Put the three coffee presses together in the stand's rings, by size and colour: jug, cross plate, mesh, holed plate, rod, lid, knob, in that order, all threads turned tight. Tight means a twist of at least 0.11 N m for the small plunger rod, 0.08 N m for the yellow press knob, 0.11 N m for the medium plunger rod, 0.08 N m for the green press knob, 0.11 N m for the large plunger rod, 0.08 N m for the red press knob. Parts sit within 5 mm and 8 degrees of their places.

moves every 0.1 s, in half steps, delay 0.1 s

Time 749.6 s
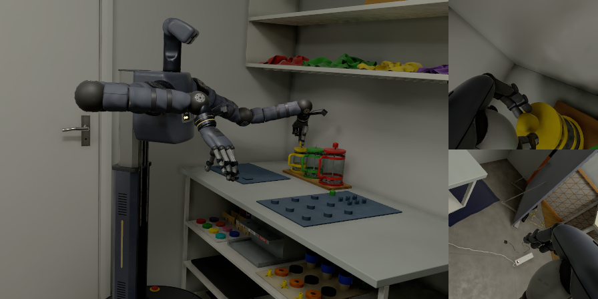C511 R502583589500600500570500428096t515488623i521606624m504606625r487607622l472604602e406532588 L606600854500600500496500400025t515474625i523433626m506433625r490460566l478461560e526568823

Lt500496499i500503499m500502499
L500502500t501491497i500505498m500504498r500500498l501500498
L500504500t501486496i499507498m500506498r500500497
L500506500t501486496i499507498m500506498l501500497
L500506500r500500497l501500497
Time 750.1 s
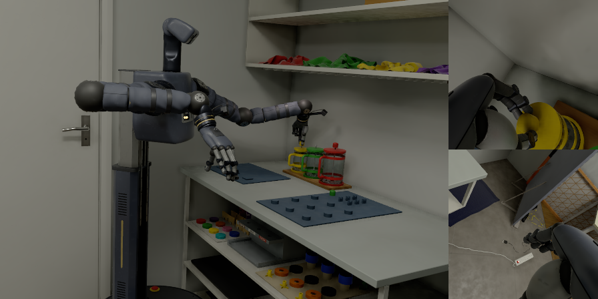C511 R502583589500600500570500428096t515488623i521606624m504606625r487607622l472604602e406532588 L606600854500600500496500400020t515470624i524436625m506436625r490460564l479461558e525568823

Li499507498m500507498r500500497
L500506500r500500497l500500498
Lr500500497l500500498
L500506500500504500500
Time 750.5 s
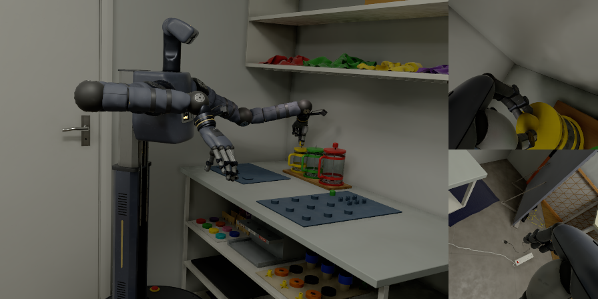C511 R502583589500600500570500428096t515488623i521606624m504606625r487607622l472604602e406532588 L606601854500600500496500400019t515470624i524436625m507436625r491460561l479461555e525568823

L500508500500534500500r500499497l500499498
L500508502500570500500
L500506502500590502500
L500506502500594502500r499499499l500499498
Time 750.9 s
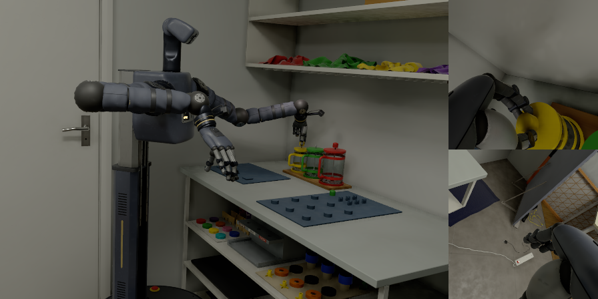C511 R502583589500600500570500428096t515488623i521606624m504606625r487607622l472604602e406532588 L606601854500600500471500404019t515470624i524437625m507436625r491460558l479460553e519569829

L500506500498594500500
L500506498498594500500
L500506500500594500500t501487496r500499499l500499499
L500506500500594500500
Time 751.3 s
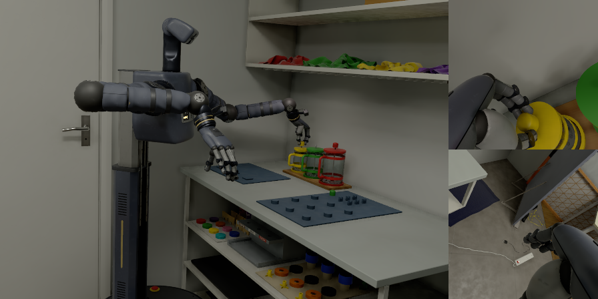C511 R502583589500600500570500428096t515488623i521606624m504606625r487607622l472604602e406532588 L606601854499600500417499445019t515470624i524437625m507436625r490459557l478459551e506566840

L502506500498594500500
L502506501498594499500
L502506501500594498500
L502506500500590498500
